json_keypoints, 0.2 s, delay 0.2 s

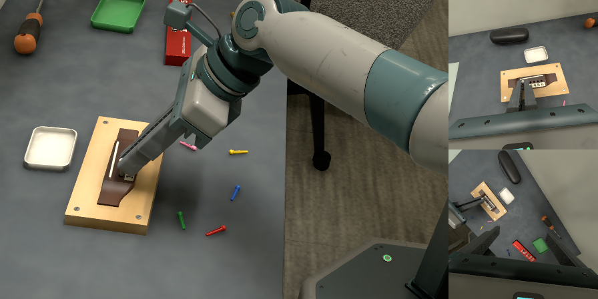R 548 -471 279, 0 0 -100, 0 -100 0, 128. L 613 -235 54, 40 -40 -82, -71 -71 0, 7. Camera 1041 338 669, -56 -54 -63, -76 65 11
{"right": {"points": [548.1, -471.7, 399.0, 547.8, -397.4, 279.2, 548.0, -545.4, 278.9]}, "left": {"points": [565.6, -187.4, 153.3, 604.0, -244.9, 54.3, 622.9, -226.0, 54.3]}}

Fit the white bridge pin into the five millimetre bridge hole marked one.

{"right": {"points": [548.0, -471.6, 399.0, 547.8, -397.4, 279.1, 547.9, -545.4, 278.9]}, "left": {"points": [571.6, -192.2, 154.3, 604.7, -244.6, 50.7, 623.8, -225.4, 50.7]}}
